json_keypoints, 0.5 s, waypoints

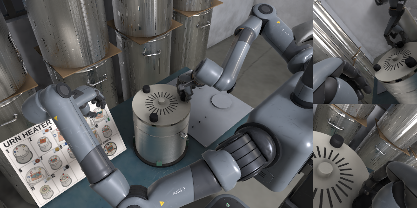R 429 33 289, 0 -1 -100, 93 -37 0, 24, tips 15 27 123, 25 68 124, 6 66 124, -14 43 56. L 523 368 372, 10 -33 -94, -26 90 -35, 20, tips 17 -29 123, 25 -65 125, 6 -65 124, -14 -66 121. Base. Camera -51 625 991, 52 -48 -70, -67 -74 0
{"right": {"points": [429.4, 34.2, 408.6, 408.9, 41.2, 288.6, 449.5, 25.0, 288.7], "thumb": [15.1, 26.6, 123.1], "index": [25.4, 67.6, 124.3], "middle": [5.6, 66.2, 124.3], "ring": [-13.5, 42.6, 56.2]}, "left": {"points": [511.0, 407.9, 484.6, 517.7, 386.1, 365.1, 528.2, 350.3, 378.9], "thumb": [16.8, -28.5, 123.3], "index": [25.1, -64.9, 124.9], "middle": [5.6, -64.5, 124.4], "ring": [-14.2, -65.5, 121.1]}, "base": [0.0, 0.0, 0.000]}

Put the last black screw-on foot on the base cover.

{"right": {"points": [430.8, 32.9, 407.3, 406.8, 20.4, 287.5, 453.2, 43.7, 287.0], "thumb": [15.8, 22.1, 123.4], "index": [25.5, 71.5, 124.3], "middle": [5.6, 71.0, 124.3], "ring": [-13.3, 41.9, 56.7]}, "left": {"points": [511.2, 406.8, 485.3, 517.8, 385.1, 365.8, 528.4, 349.0, 379.6], "thumb": [16.6, -27.7, 123.8], "index": [24.7, -64.8, 125.1], "middle": [5.6, -64.7, 124.5], "ring": [-14.6, -65.4, 121.2]}}
